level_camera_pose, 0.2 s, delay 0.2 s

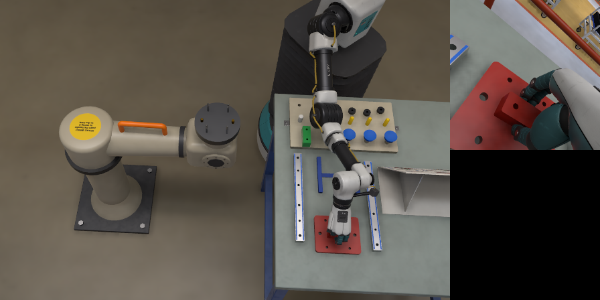R 440 1646 557, 0 100 0, -4 0 -100, 25, tips 15 28 124, 24 69 125, 6 69 125, -10 41 57, -21 41 51. Base. Camera 2524, 2 88 47, 100 -2 0
R610912389500600500496500400025t500500500i500500500m500500500r500500500l500500500 B500500500

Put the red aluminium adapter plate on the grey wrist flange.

R610900390500600500496500400010t504534484i497481494m499481492l500501499
